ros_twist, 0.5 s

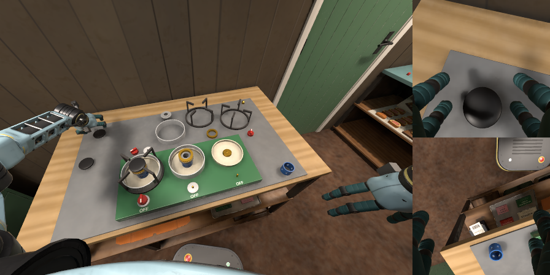R 274 -348 220, -1 0 -100, 0 100 0, 112, tips 19 -66 131, 19 66 131, -19 66 131, -19 -66 131. L 586 623 68, 49 37 -79, 60 -80 0, 70, tips 19 43 131, 19 -43 131, -19 -43 131, -19 43 131. Base. Camera 128 9 612, 63 7 -77, 11 -99 0

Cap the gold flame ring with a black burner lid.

right_twist: {linear: {x: 0.000, y: 0.000, z: 0.000}, angular: {x: 0.00, y: 0.00, z: 0.00}}
right_gripper: {position: 0.112}
right_thumb: {thumb_x: 0.000, thumb_y: 0.000, thumb_z: 0.000}
right_index: {index_x: 0.000, index_y: 0.000, index_z: 0.000}
right_middle: {middle_x: 0.000, middle_y: 0.000, middle_z: 0.000}
right_ring: {ring_x: 0.000, ring_y: 0.000, ring_z: 0.000}
left_twist: {linear: {x: 0.002, y: -0.004, z: 0.001}, angular: {x: 0.00, y: 0.00, z: 0.00}}
left_gripper: {position: 0.070}
left_thumb: {thumb_x: 0.000, thumb_y: 0.000, thumb_z: 0.000}
left_index: {index_x: 0.000, index_y: 0.000, index_z: 0.000}
left_middle: {middle_x: 0.000, middle_y: 0.000, middle_z: 0.000}
left_ring: {ring_x: 0.000, ring_y: 0.000, ring_z: 0.000}
cmd_vel: {linear: {x: 0.000, y: 0.000}, angular: {z: 0.000}}
